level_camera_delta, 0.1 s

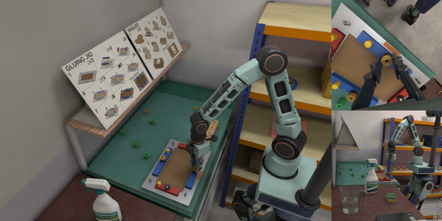R 120 927 744, 0 100 0, 52 0 -86, 27. Base. Camera 1010, -2 62 79, 100 3 0

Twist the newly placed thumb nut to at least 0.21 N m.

R500500500500558501473 B500500500
